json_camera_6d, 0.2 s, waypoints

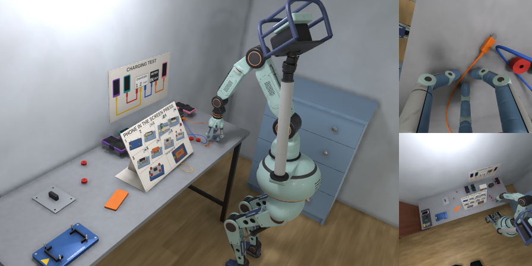R 86 34 2019, -11 85 51, -82 -37 43, 23, tips 0 -20 146, 17 10 147, -17 10 147. Base. Camera 1072, 11 -85 -51
{"arm": {"position": [0.086, 0.034, 2.019], "rotation": [-0.555, 0.375, -0.742, -0.824, -0.368, 0.431], "gripper": 0.023, "thumb": [0.000, -0.020, 0.146], "index": [0.017, 0.010, 0.147], "middle": [-0.017, 0.010, 0.147]}, "base": [0.000, 0.000, 0.000]}

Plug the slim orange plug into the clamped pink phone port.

{"arm": {"position": [0.096, 0.038, 2.015], "rotation": [-0.510, 0.395, -0.764, -0.853, -0.347, 0.390], "gripper": 0.024, "thumb": [0.000, -0.020, 0.146], "index": [0.017, 0.010, 0.147], "middle": [-0.017, 0.010, 0.147]}, "base": [0.000, 0.000, 0.000]}
